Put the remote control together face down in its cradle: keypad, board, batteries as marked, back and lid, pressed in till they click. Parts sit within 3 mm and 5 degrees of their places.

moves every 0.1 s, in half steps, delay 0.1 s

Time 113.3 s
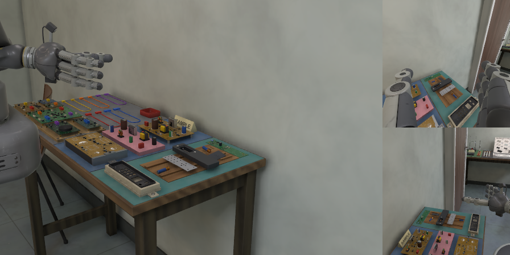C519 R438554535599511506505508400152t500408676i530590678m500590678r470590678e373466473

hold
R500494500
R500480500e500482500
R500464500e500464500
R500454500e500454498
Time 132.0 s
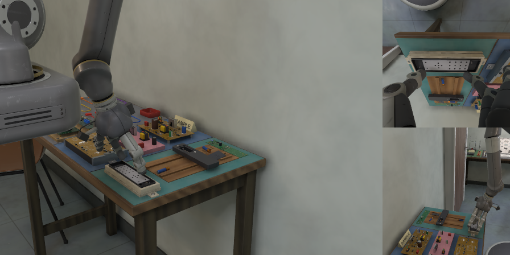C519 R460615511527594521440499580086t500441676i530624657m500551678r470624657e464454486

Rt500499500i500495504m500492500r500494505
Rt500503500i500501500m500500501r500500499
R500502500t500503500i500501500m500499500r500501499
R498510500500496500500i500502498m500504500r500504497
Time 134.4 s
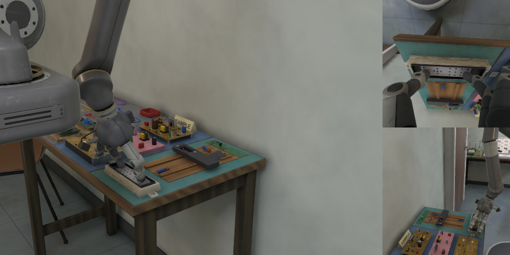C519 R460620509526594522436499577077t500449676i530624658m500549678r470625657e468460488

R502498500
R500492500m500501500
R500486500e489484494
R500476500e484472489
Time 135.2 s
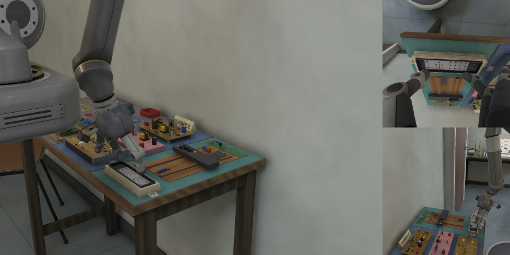C519 R460613508526594523436499577078t500448676i530623658m500549678r470625657e465453485

R500498500
hold
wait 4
R507492507501490496500t500508493i500501499m500492492
R513482515500480490500t500512487m500488486
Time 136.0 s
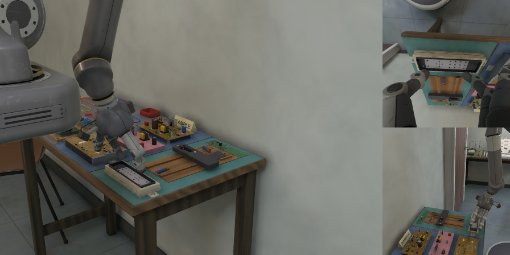C519 R460613509526594522436499577078t500448676i530623658m500549678r470625657e465452484

R523470525498466481500t500512484m500486484
R533458537495450473500t500511488m500489490
R543446549491438464500t500508492i500502498m500489495
R550440555488434457500t500505497m500491499
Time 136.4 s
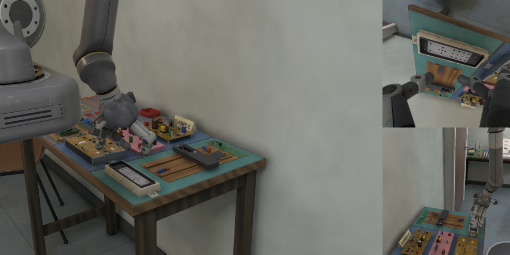C519 R465606514531591529418510557047t500463661i530623659m500533662r470625657e458447483

R550438557487432454500t500503499e427470496
R548440555483432452500t500503501m500495500
R540450545479434453500t500505502m500495500
R530462535475434454500t500506501
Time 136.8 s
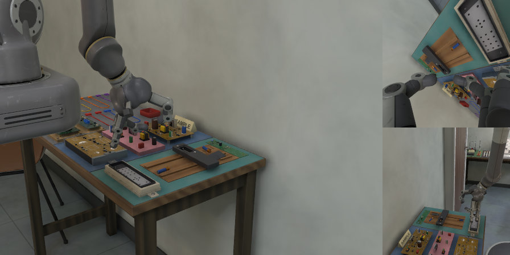C519 R477593527543582539410544506032t500469657i530622659m500524660r470625657e443439481

R520476522468434455500
R510488510462432456500t500504500
R502496502457432459500t500503500e442508515
R500500500457432459500t500499499m500499499
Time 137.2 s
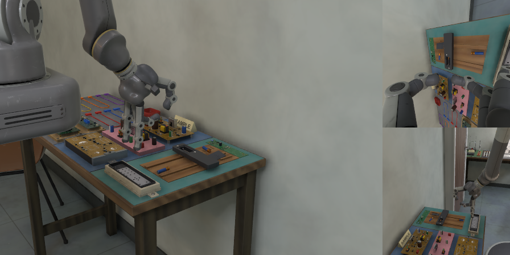C519 R482587532547576544441565452023t500474658i530622660m500520660r470625657e432439482

R500500500457432459500t500501499i500499500m500496498r500497503
R500502498457432461500t500502500i500504497m500501500r500499500e470508508
R500500500457432461500m500501500r500500499e493502503
R502500500457434461500i500504497m500502501r500502498e500502502
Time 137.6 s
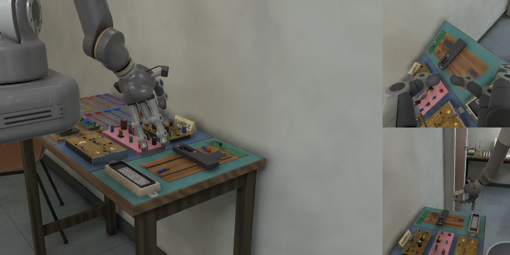C519 R481587533548576544498551414020t500475658i530619662m500519659r470623659e422440485

R505504505460436463500i500503497e503506505
R510510510464444466500e506512511
R527520526473460474500e511526525
R542532543483478484500e521540539
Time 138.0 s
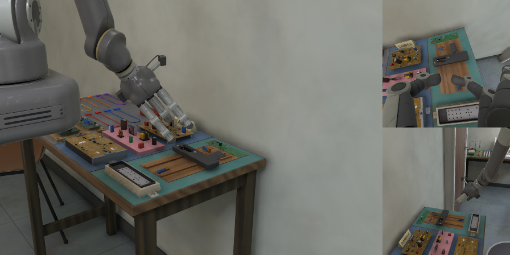C519 R483588534548576543551516415020t500477658i530624657m500520660r470625657e423442486

R560546559491494492500e552550543
R570554569500506498500e582558541
R575558572504512503500e576566540
R577556573504514503500e551574543
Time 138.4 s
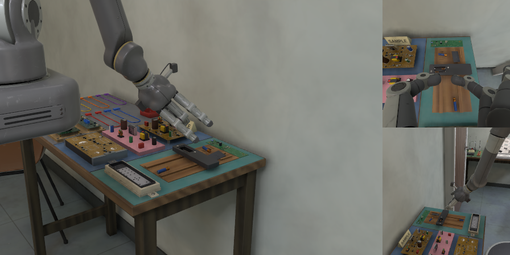C519 R495597546551576541558505419020t500477658i530625657m500520660r470625657e433453495

R574556576506516501500
R572556576506514501500
R568552567506512501500
R560542555506512501500
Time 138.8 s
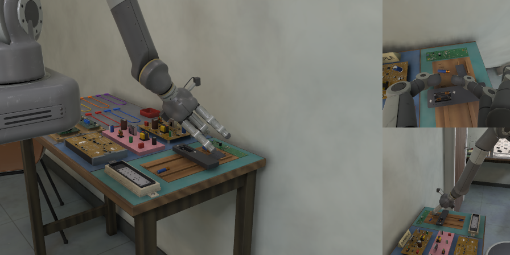C519 R512610563554575537549508413020t500477658i530625657m500520660r470625657e441471505

R541530541504508501500
R523518527502504500500
R510506512
R502500502
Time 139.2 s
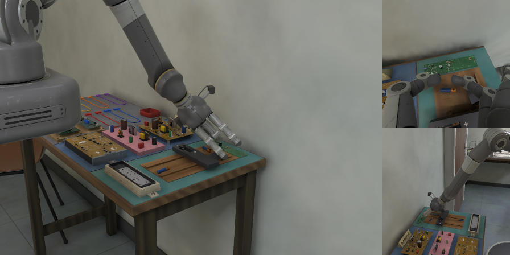C519 R522618572556575535543510410020t500477658i530625657m500520660r470625657e441485511

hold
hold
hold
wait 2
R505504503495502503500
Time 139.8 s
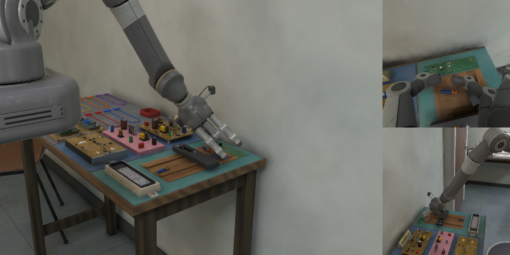C519 R522618572556575536543511410020t500477658i530625657m500520660r470625657e441485511

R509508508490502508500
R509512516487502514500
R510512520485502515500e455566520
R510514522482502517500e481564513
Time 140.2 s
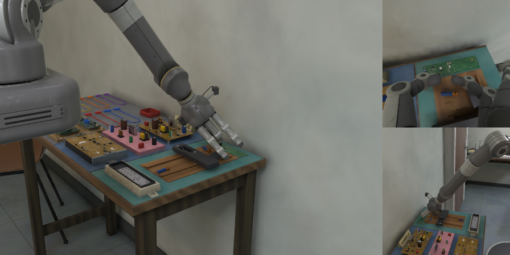C519 R524620574552580530541508409020t500477658i530625657m500520660r470625657e435492513

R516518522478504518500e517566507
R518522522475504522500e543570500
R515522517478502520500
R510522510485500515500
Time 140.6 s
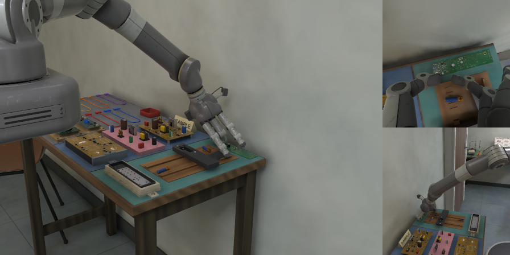C519 R526623579542589517539500408020t500477658i530625657m500520660r470625657e436507515

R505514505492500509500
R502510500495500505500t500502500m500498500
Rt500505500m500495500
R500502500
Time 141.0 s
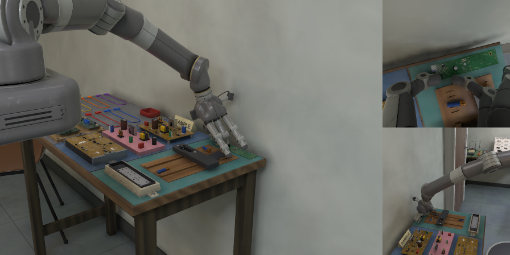C519 R528628580533594507538493408019t500477658i530625657m500520660r470625657e445515514

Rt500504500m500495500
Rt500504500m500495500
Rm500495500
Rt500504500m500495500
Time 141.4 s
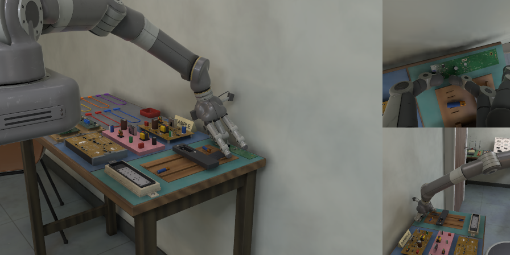C519 R528628580533594507538493408010t500482658i530625657m500515660r470625657e445515514

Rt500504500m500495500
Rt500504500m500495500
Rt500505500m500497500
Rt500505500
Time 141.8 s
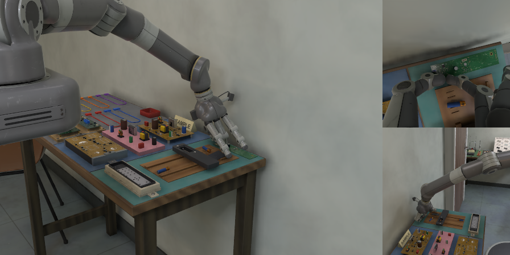C519 R528628581533594507538493408000t500486658i530625657m500508660r470625657e445515514

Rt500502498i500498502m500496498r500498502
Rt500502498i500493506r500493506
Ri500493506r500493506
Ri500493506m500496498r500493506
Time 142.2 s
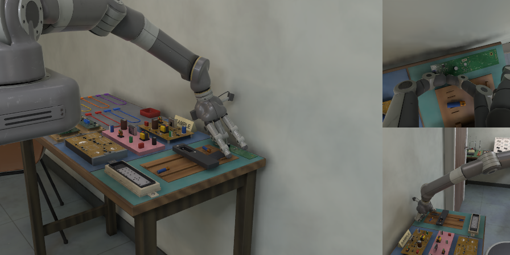C519 R528628581533594507538493408000t500488658i530623659m500508661r470623659e445515514

Ri500494505r500495504
R500496500502500498500t500499499i500497502m500499499r500497502
R500490500t500494499i500503497m500506499r500502498
R502484498505498497500t500490500i500509493m500512499r500504497
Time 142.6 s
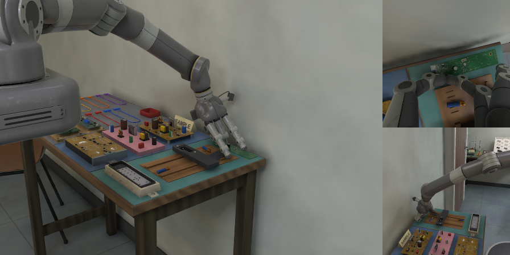C519 R528628580533594507538493408000t500488658i530615665m500508660r470618663e445514514

R507480495506496493500t500490500i500509492m500512500r500507494
R514484491506494493500t500494500
R521492488504490493500
R523500486501490494500r500503497
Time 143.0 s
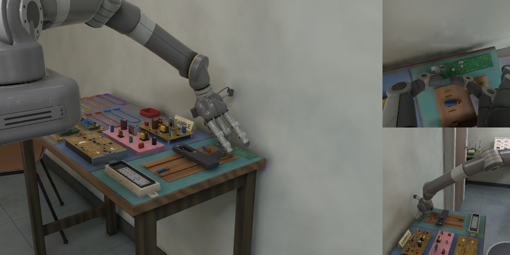C519 R530624580537592512541495409018t500478658i530623658m500519660r470622659e442509514

R521506488499490494500r500504496
R514512491
R509518494500496498500
R505518497
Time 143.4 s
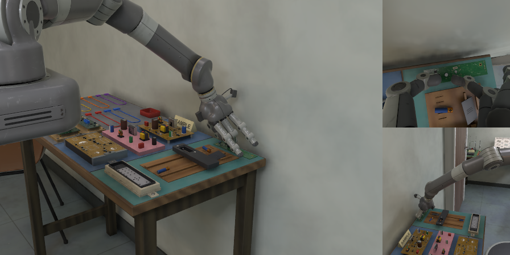C519 R534625577540591514547494412020t500477658i530624657m500521660r470622660e443509514

R502512498
R498506502
hold
R500500500
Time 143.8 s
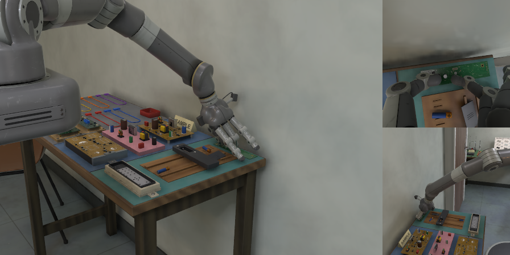C519 R534628577540591515548494412020t500477658i530624657m500521660r470622660e444511514

Rt500502500m500498500r500503497
Rt500505500m500495500
hold
Rt500504500m500495500
Rt500503500m500495500
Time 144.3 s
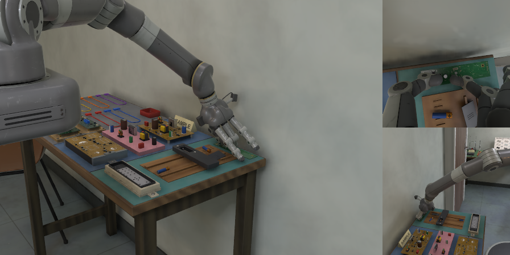C519 R534628577540591515548494412013t500481658i530624657m500517660r470621660e444511514

Rt500503500m500495500
Rt500504500m500495500
Rt500504500m500495500
Rt500504500m500495500
